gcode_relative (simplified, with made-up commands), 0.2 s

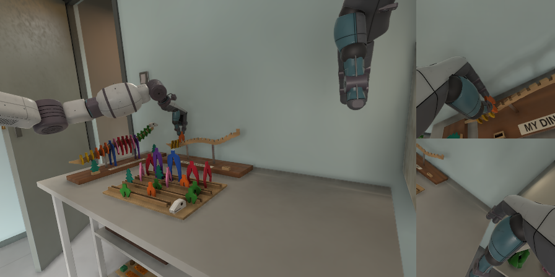R 518 -620 326, 0 0 -100, 100 0 0, 119, tips 21 -14 152, 30 130 154, 6 130 155. L 992 112 173, 5 1 -100, -100 1 -5, 1, tips 21 -44 153, 24 -74 155, 9 -56 79. Base. Camera 91 -601 338, 84 51 -18, 51 -86 -6

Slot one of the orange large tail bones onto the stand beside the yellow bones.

T2 G91 G1 X-1.0 Y-0.3 Z-10.3 A0.0 B-0.3 C-0.3 S0.0
T2 M100 (thumb) 0.1 -3.5 -1.5
T2 M100 (index) 0.0 1.5 -0.5
